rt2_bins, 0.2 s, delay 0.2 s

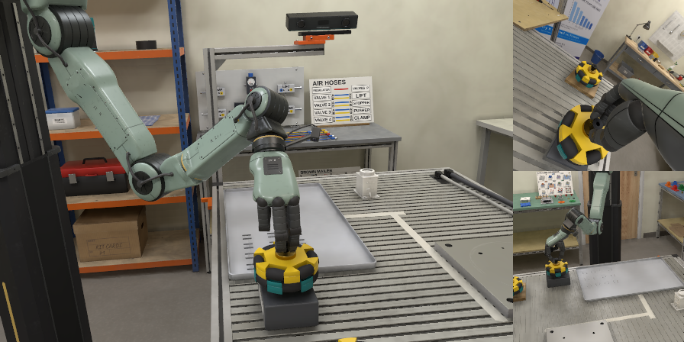R 623 -261 152, 1 0 -100, 17 -99 0, 15, tips 18 39 148, 31 73 150, 8 73 149, -13 50 68. Base. Camera 687 -980 517, -15 94 -30, 99 14 -4

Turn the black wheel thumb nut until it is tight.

0 128 128 129 127 128 126 254 128 128 128 128 128 128 128 128 128 128 128 128 128 128 128
